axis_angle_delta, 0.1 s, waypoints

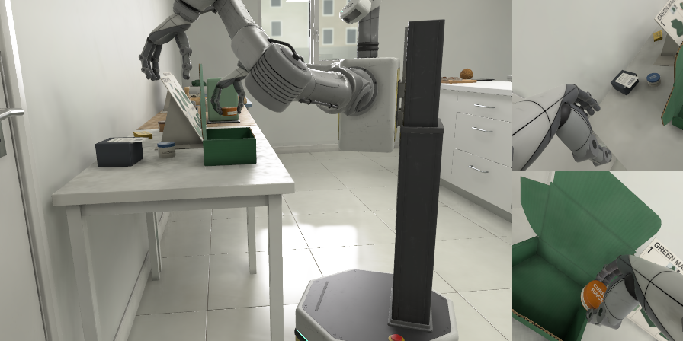R 512 48 947, -1 -1 -100, 90 44 -1, 46, tips 14 21 134, 25 84 135, 7 83 135, -11 77 131. L 495 452 1081, 0 0 -100, -100 0 0, 75, tips 11 -5 134, 25 -96 135, 6 -97 135, -11 -97 131. Base. Camera -86 1425 1096, 34 -91 -24, -94 -34 -3

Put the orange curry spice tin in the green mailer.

right position: -0.1 3.2 -2.9; rotation: 0.46 -0.24 -0.86 1.8; gripper: 3.1; thumb: -0.2 2.5 -0.6; index: -0.2 -1.7 -0.3; middle: 0.1 -0.8 -0.1
left position: -0.1 0.0 0.0; rotation: -0.31 -0.93 -0.19 0.1; gripper: 7.5; thumb: 0.0 0.0 0.0; index: 0.0 -0.1 0.1; middle: 0.0 0.0 0.0; ring: 0.0 0.0 0.0
base: 0.1 0.0 0.0
